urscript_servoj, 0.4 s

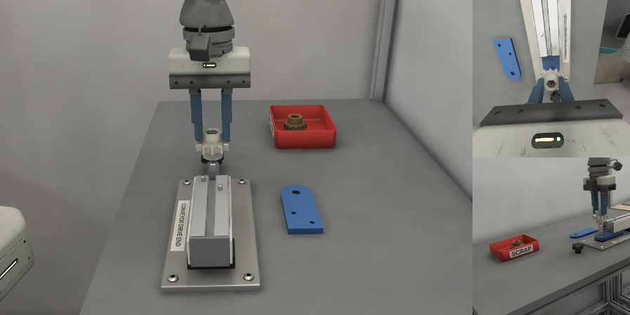R joints -32 15 108 0 57 -70, 460 252 122, 0 0 -100, -98 -22 -1, 29. Torso joints 386. Camera 627 -390 397, -18 88 -43, 98 20 -1
servoj([-0.5608, 0.2603, 1.8807, 0.0016, 0.9941, -1.2283])
rq_move(188)
set_torso([0.386])

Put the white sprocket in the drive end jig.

servoj([-0.5602, 0.2785, 1.9008, 0.0015, 0.9545, -1.2290])
rq_move(255)
